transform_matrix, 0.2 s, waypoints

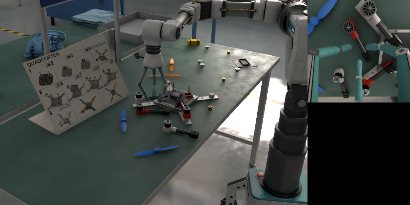R 609 82 82, 0 0 -100, -83 -56 0, 38, tips 0 -25 200, 22 12 199, -22 13 200. Base. Camera 424 1435 817, 12 -87 -49, -99 -13 0
matrix: 0.557 -0.831 0.001 0.609 -0.831 -0.557 0.000 0.082 0.000 -0.001 -1.000 0.082; gripper: 0.038; thumb: 0.000 -0.025 0.200; index: 0.022 0.012 0.199; middle: -0.022 0.013 0.200
base: 0.000 0.000 0.000

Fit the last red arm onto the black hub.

matrix: 0.549 -0.836 0.001 0.608 -0.836 -0.549 0.001 0.083 -0.001 -0.002 -1.000 0.080
